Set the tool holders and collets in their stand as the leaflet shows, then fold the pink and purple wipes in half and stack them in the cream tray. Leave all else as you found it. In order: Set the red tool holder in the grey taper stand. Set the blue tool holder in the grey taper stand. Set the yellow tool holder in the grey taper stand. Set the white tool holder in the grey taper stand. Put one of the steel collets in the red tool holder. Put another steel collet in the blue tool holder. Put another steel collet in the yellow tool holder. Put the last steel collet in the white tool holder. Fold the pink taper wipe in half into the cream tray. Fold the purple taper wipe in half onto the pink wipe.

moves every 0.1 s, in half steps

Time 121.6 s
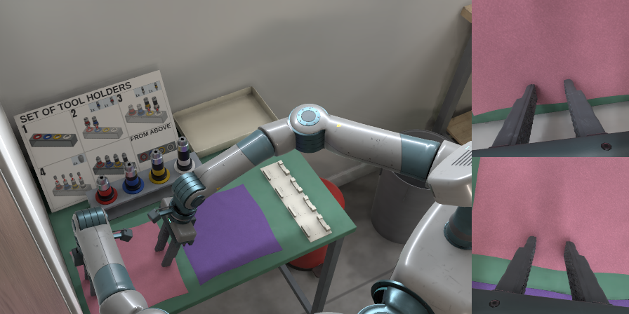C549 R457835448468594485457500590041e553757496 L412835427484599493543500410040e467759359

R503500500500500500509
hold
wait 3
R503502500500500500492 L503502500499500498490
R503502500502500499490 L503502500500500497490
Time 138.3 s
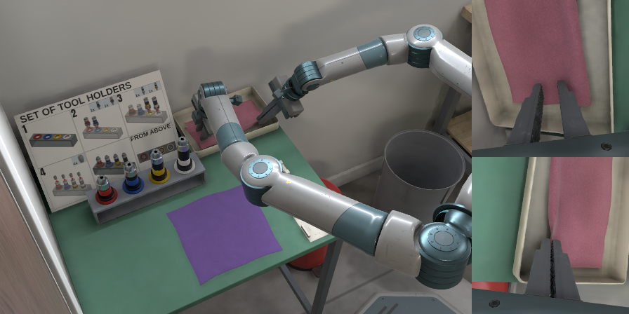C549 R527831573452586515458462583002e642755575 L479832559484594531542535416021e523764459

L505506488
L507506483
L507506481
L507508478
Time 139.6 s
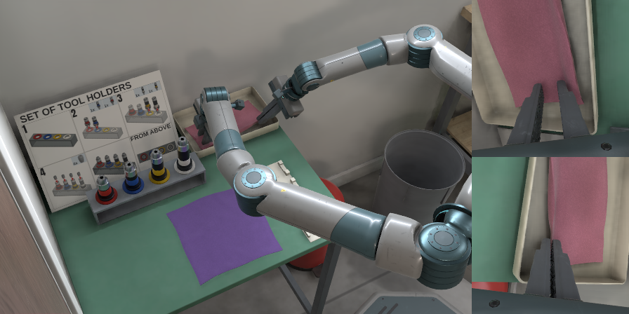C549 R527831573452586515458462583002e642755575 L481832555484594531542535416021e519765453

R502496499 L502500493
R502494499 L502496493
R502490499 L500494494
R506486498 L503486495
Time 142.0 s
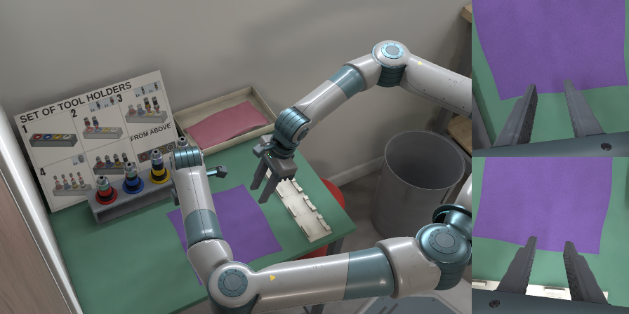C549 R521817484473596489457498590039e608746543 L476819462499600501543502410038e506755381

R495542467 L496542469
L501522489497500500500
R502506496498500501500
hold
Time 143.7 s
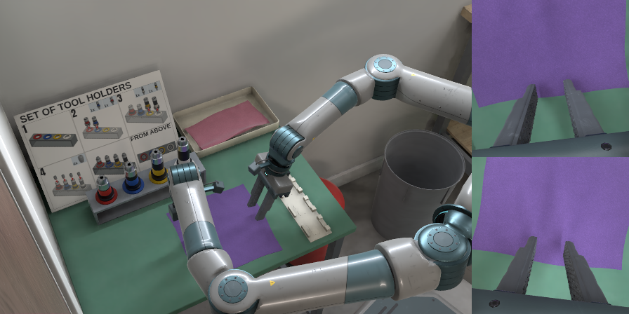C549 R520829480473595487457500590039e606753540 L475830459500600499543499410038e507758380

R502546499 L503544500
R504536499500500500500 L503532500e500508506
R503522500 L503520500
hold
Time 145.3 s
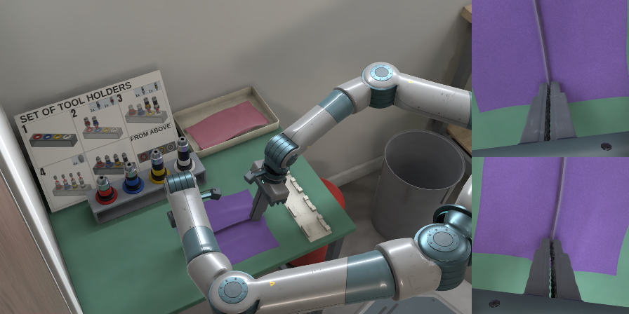C549 R520835480478597489456500590003e604757536 L475835459504600502544500410003e507760380

hold
R503502500502500499500
hold
L503502497
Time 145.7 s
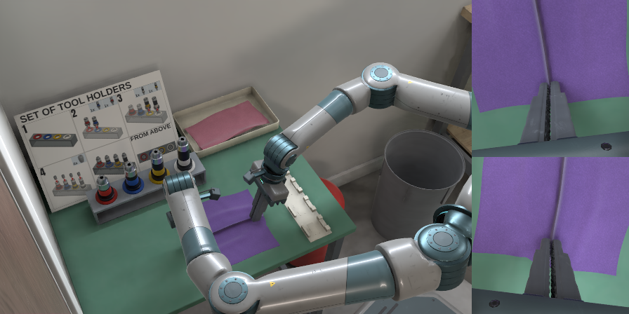C549 R520835480478597489456500590003e604757535 L475835459504600503543501410003e507761380

R501496502497500505500 L503498497497500505500
R501490502495500510500 L502492499495500510500
R503480500495500510500 L502482499495500510500
R506468500 L502470499
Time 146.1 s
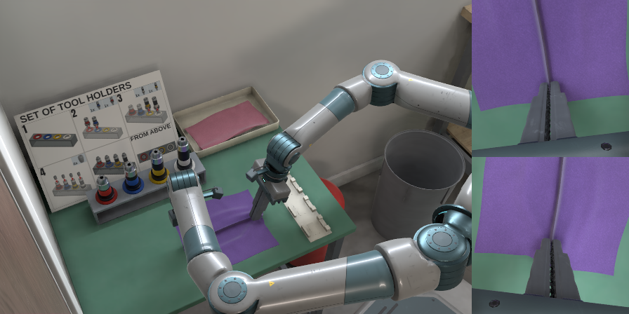C549 R520834480474596487456500590002e606757538 L475834459500600501543500410003e507760380

R506454500 L503454497
R506440500 L503440497498500501500
R504428502 L502426499
R504416502 L500416500
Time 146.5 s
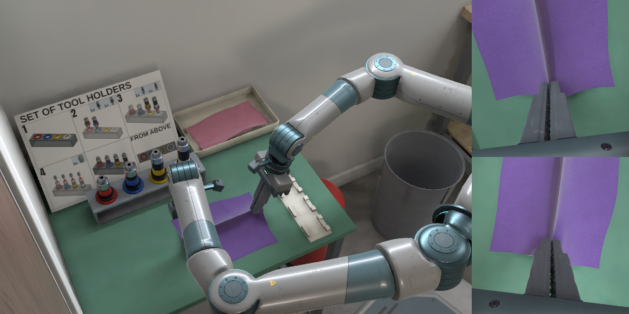C549 R520824480473596487456500590002e606752540 L475825459500600500543500410003e507757379

R504408502 L500408500
R504406499 L502406499
R504406499 L502406499
R504412499 L503410500
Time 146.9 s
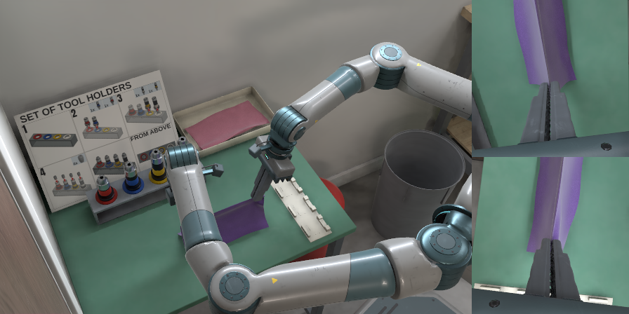C549 R520809480473596487456500590002e607743540 L475810459500600500543500410003e506752379

R503420500 L503418500
R503430500 L503430500
R503446500 L502444499
R504460499 L502458499
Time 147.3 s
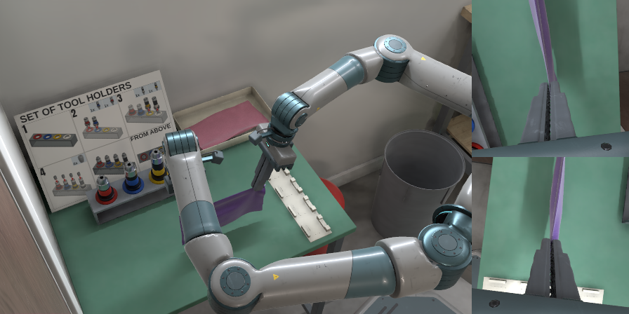C549 R520798480474596487456500590002e607736539 L475799459500600500543500410003e506748381

R504474499
L503486500
hold
hold
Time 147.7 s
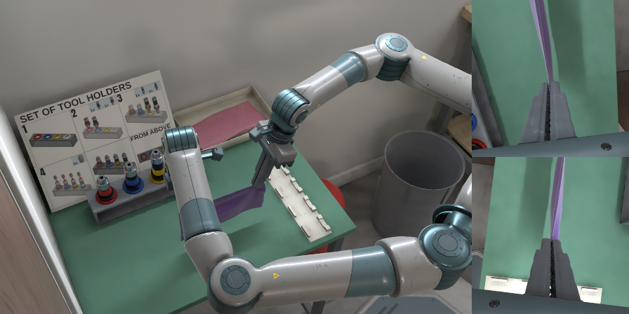C549 R520796480474596487456500590002e607734539 L475797459500600500543500410003e506747381

hold
hold
hold
hold
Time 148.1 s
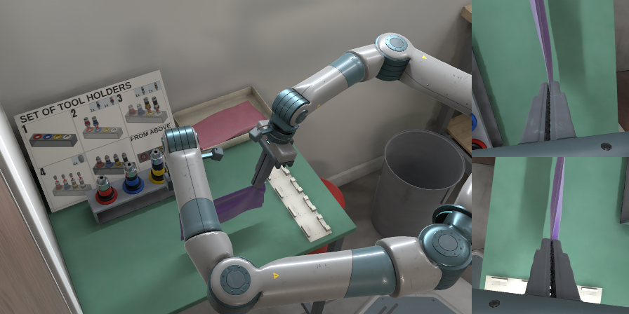C549 R520796480474596487456500590002e607734539 L475797459500600500543500410003e506747381

hold
hold
hold
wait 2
R509494532503502503500 L505494527503500503500e497492518
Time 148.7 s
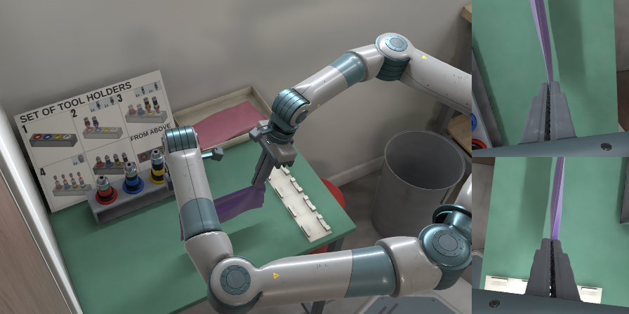C549 R520796480474596487456500590002e607734539 L475797459500600500543500410003e506747381

R514488565507502505500 L512488559505498503500
R519482600510500505500 L517482595510498505500
R523480621512498505500 L522478619511498506500
R525478632514498507500 L523476629512498508500
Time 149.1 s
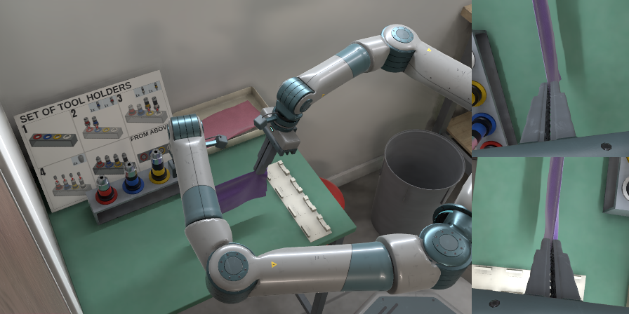C549 R522794494471595491456495590002e613732547 L477795471498600504544505410003e505745390

R525478635514498507500 L524476633514498509500
R525476635514498507500 L524476633515498508500
R524476636515498505500 L522476635516498510500
R524476636515500505500 L521476636516498510500
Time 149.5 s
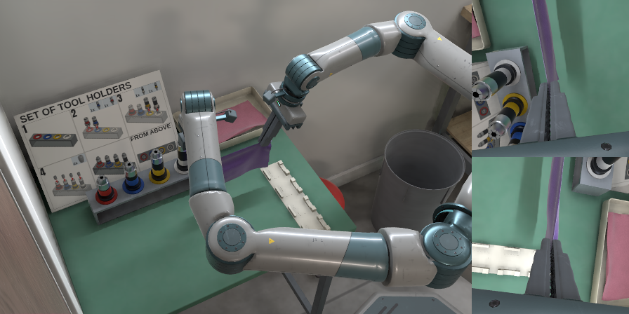C549 R525790516467594498456486588002e623730558 L481792493494599512545513412003e505744405

R522478637515500505500 L518476636516498510500
R518482639517500507500 L515480636516498510500
R512486638518498508500 L510484635518498511500
R503492636519498510500e541500531 L500490633519498513500
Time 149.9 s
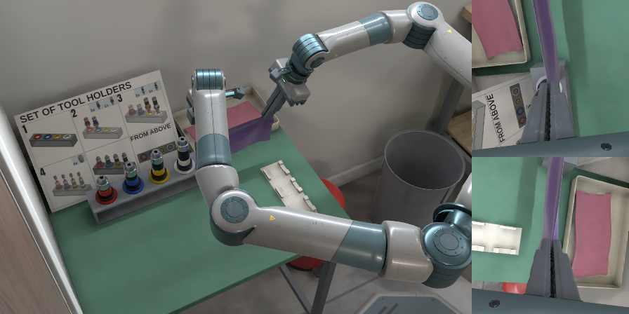C549 R528788539463593506456477587002e632729566 L483789516490597520545523414003e506743421

R493498634519498510500 L491496633521498511500e524502591
R484504631521498511500 L482502628522498513500
R479508630523498511500 L475506626523498514500
R472512626525498513500 L469510623524498516500
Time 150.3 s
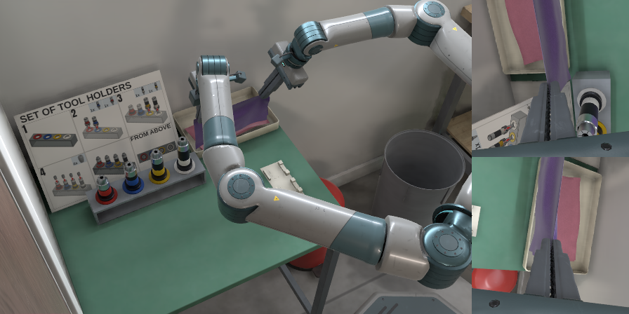C549 R525788560458589516456465583002e637730570 L481789537484594531544535417003e510743435

R468516624525500513500 L465516618524496516500
R464520622525500513500 L463518618524496516500
R462520621525500513500 L461520617524498516500
R462520621525498513500 L460520618524498516500
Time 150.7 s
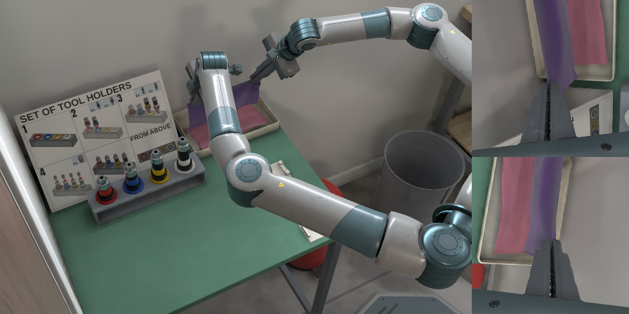C549 R519791581451583527458451577002e637735571 L475792557477588542542548423003e515747447

R464524617525498513500 L460520612524498516500
R471536597521498511500 L469534591520498514500
R481552570516500510500 L477552565515498511500
R494564532 L490564528509498508500
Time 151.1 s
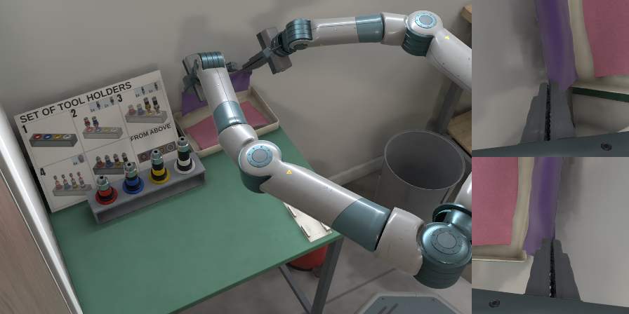C549 R514797598446577535461441570002e636741571 L470798574471581551539559429003e522751460

R503570500 L499570498
R513572478 L510570475
R518568466500500500500e504534505 L515568463
R524564458497500497500e501528504 L520564453496498498500
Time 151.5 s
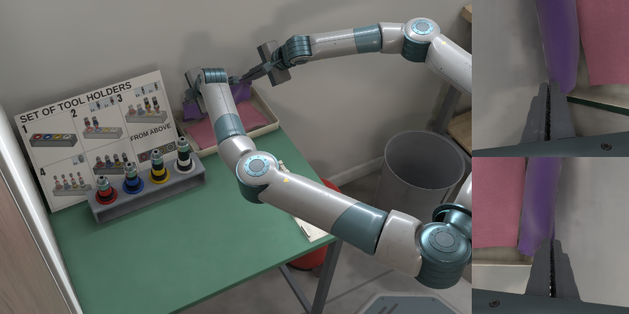C549 R515809596445575536462439569002e637747572 L470810572470579553539561431003e520758456

R526560453492500494500e498524501 L523560450492500497500
R529560448488502492500 L525558446488500492500
R529556445485502492500 L525556444485500492500
R531552444484500490500 L526552442484500490500
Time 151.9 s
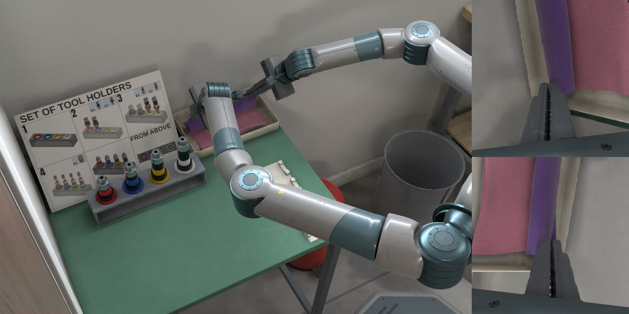C549 R519819589448579532460444572002e638751573 L474820565472583549541556428003e517763449

R531548444482500489500 L528546441481500490500
R529542445481500490500 L528540441481498490500
R529536445479500489500 L526534442481498490500
R528530447479502489500 L526530445481498490500
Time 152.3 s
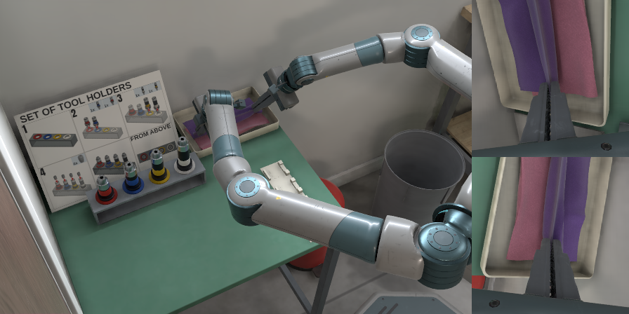C549 R523826580452584524457454577002e639754573 L479827556477589540544546423003e515764445

R527526449482500489500 L525526449481500490500
R519518462488500492500 L518518463
R513510478 L510510478492500497500
L504502489
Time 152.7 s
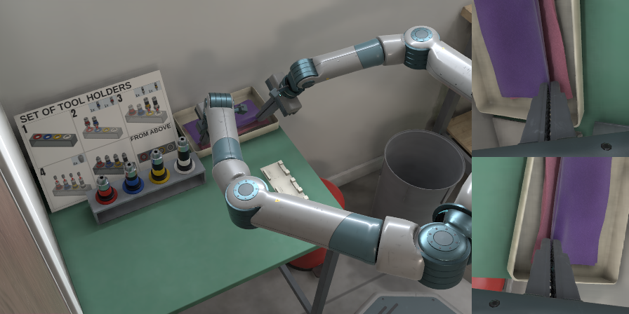C549 R526830574456588517455462580002e639755573 L482831550481592533545538420003e515765444

hold
hold
hold
R503498497500502500519 L500498497500500500519
hold
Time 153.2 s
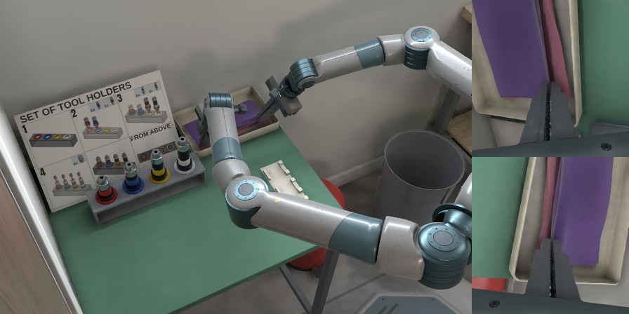C549 R526830574456588517455462581004e639755573 L482831549481593533546538419017e515765444

hold
hold
L503496497
R502494499 L503494497
R502492499 L503492497
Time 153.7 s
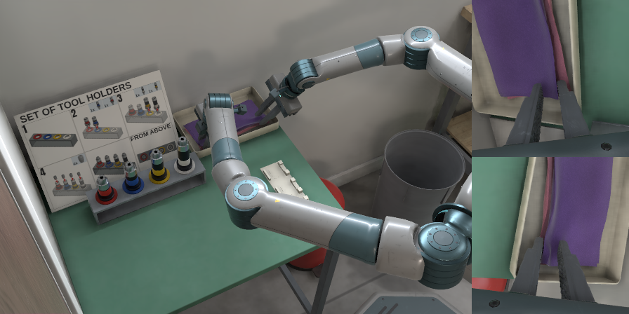C549 R526830574457588517455462581021e639755573 L482831549481593533546538419022e514765444

R502490499 L502490499
R507480496 L505478496
R517460493 L509458489
R530432489500500500503 L515430481500500500503
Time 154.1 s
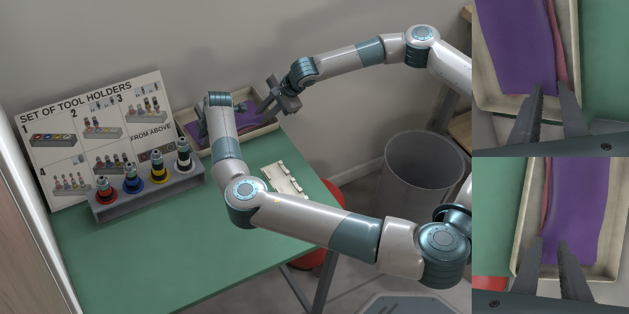C549 R527827573456588517455462581021e640753574 L482828548481593533546538419022e514763443

R544408483 L523406472
R550396472500498500516 L535394467500500500512
R556394461e540432518 L547392459
R558398451500500500514 L559396459500500500515
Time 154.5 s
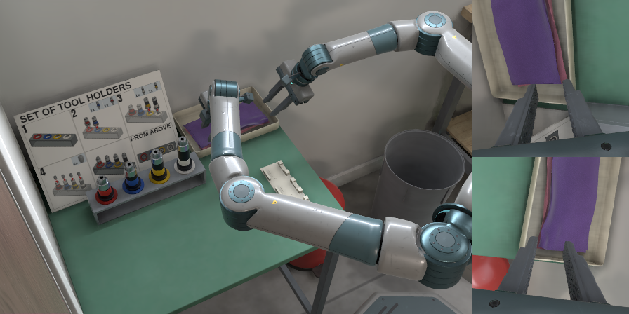C549 R534812570456588517455462581037e647744578 L487812543481592533545538419037e511756436

R559400446500500500500 L565400456
R554410447500500500508 L565410459499500498508
R547424453 L556424464
R535446464499500498500 L541446474
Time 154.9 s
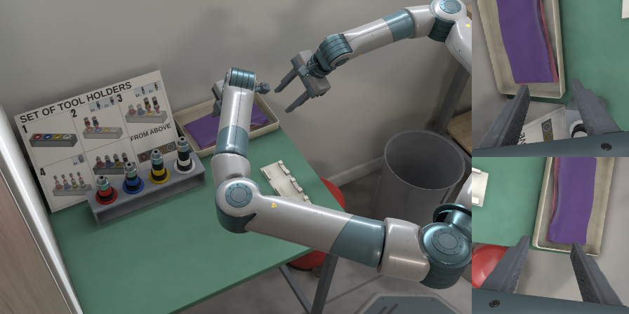C549 R543796561455588518455461581059e653733579 L496797537481592533546538420060e509748430

R521470479 L525470486
L513486494
hold
hold
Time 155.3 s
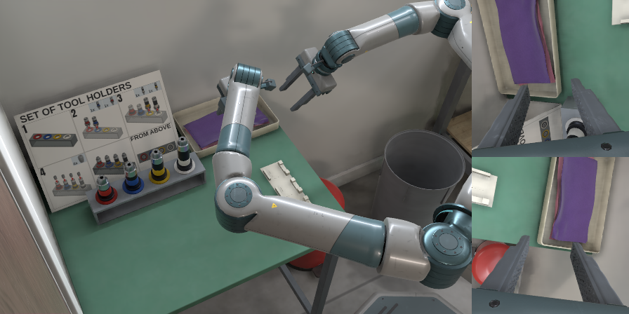C549 R545793559456588517455462581059e654731579 L499794535481593532546537419060e508746429

hold
L502496499
hold
R502498496
hold
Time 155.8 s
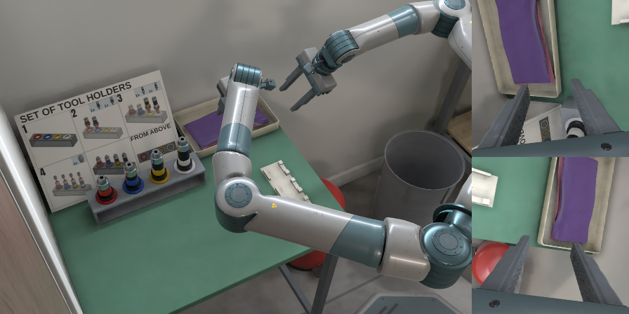C549 R545793559456588517455462581059e654731579 L499794535481593532546537419060e508746429

hold
hold
hold
hold
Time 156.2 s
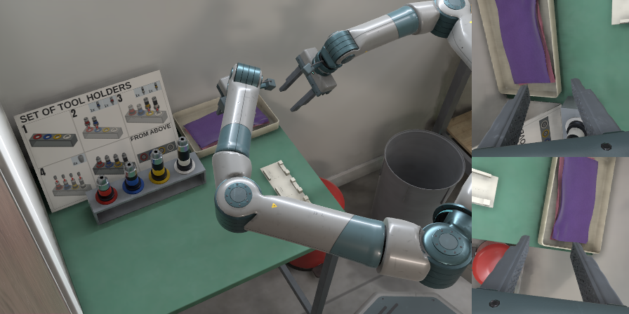C549 R545793558456588517455462581059e653731579 L499794535481593532546537419060e508746429

hold
hold
hold
hold
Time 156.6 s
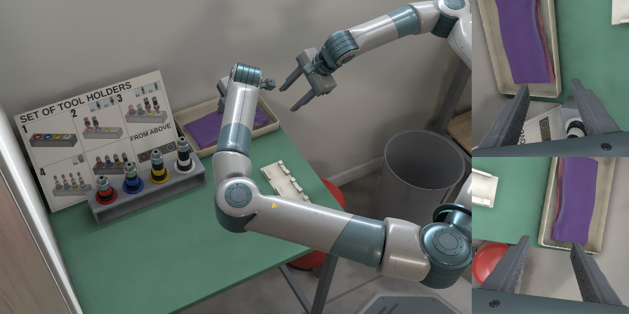C549 R545793558456588517455462581059e653731579 L499794535481593532546537419060e508746429

done
